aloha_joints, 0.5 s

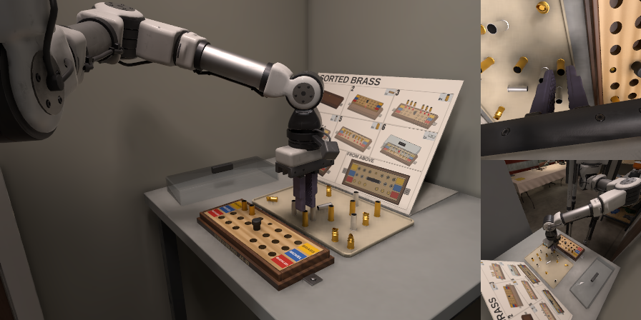R joints -35 101 108 110 86 70 43, 689 -131 57, 0 0 -100, -91 42 0, 16. Torso joints 665. Base. Camera 73 -390 374, 79 52 -32, 53 -84 -6
[-0.618, 1.759, 1.884, 1.915, 1.493, 1.219, 0.749, 0.15, 0.665, 0.000, 0.000, 0.000]

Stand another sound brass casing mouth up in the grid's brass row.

[-0.609, 1.731, 1.917, 1.902, 1.527, 1.196, 0.745, 0.15, 0.665, 0.000, 0.000, 0.000]
